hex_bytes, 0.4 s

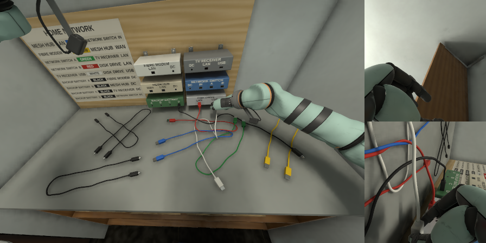R 119 346 429, -3 67 75, -100 -2 -2, 4, tips 13 28 104, 13 52 105, 6 38 53. L -76 -86 292, 39 -21 90, -79 42 44, 16, tips 13 -19 104, 13 -59 105, 5 -36 62. Base. Head 17 27. Camera 414, -6 70 71, 100 9 0

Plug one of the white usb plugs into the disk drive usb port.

7B17FC8517EC8087EDFFF800800800800800800800800800800804801800800800CC8800800800800800800800800800800800800800800
